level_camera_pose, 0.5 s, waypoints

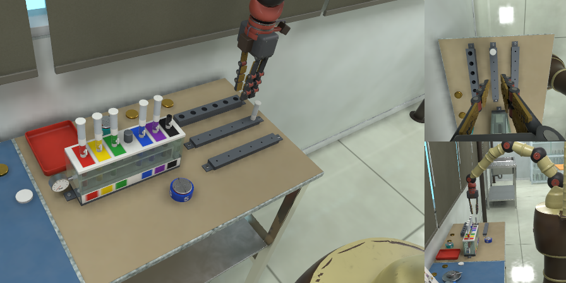R 190 624 867, 0 100 -1, 58 -1 -82, 28. Camera 782, 11 69 71, 99 -16 0
R548656467500600499558499418028

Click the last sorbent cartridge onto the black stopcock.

R564668479500600500558499418028
